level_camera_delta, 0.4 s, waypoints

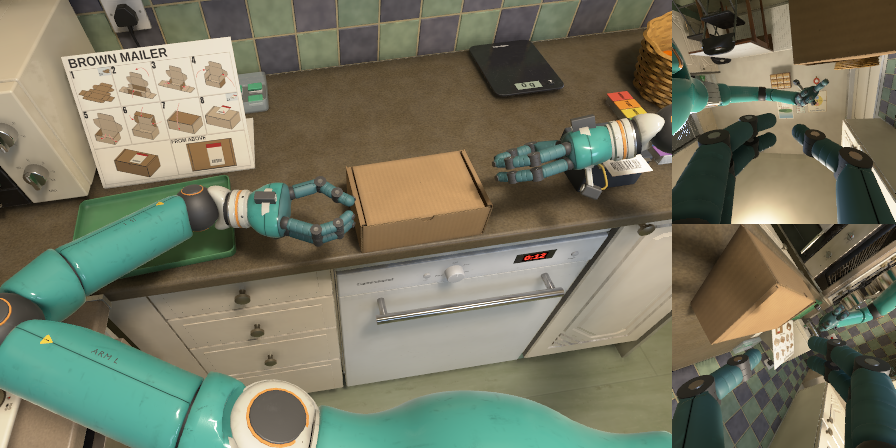R 248 520 523, -92 36 12, -29 -46 -84, 49, tips 0 -33 145, 12 33 147, -12 32 147. L -13 526 439, 100 0 -6, 6 -17 98, 16, tips 0 17 145, 12 -16 146, -12 -15 146. Base. Camera 1617, -4 79 62, 100 5 0

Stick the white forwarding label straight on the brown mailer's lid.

R586493503473518511470t500520496i500482497m500482497 L500500501500500500501t500501500i500499500m500500500 B500500500
